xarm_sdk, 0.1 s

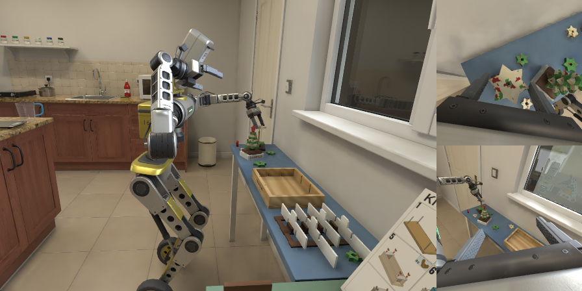R 230 -213 1236, 69 66 -29, 71 -56 42, 110. L 485 435 939, 45 -25 -86, -48 -88 0, 84. Base. Camera 361 -1225 1276, -8 96 -28, 100 9 3
right.set_servo_cartesian([229.8, -212.8, 1235.7, 124.5, -59.1, 103.1])
right.set_gripper_position(850)
left.set_servo_cartesian([485.2, 434.8, 939.4, 179.7, -30.6, -28.5])
left.set_gripper_position(647)
base.move(0.0, 0.0, 0.0)

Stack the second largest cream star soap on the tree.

left.set_servo_cartesian([484.1, 433.2, 936.4, 179.8, -30.1, -29.0])
left.set_gripper_position(571)
base.move(-0.2, 0.0, 0.0)
